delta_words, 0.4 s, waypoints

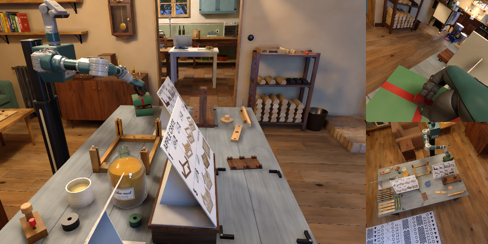R -314 515 1714, 5 98 22, 96 -11 26, 11, tips 15 32 124, 23 58 125, 6 58 125, -10 43 56, -22 42 51. Base. Camera 656, -1 40 92, 100 1 0

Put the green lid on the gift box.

R left 1 down 5 close 11t501516495i499492497m500492496r500500500l501499501
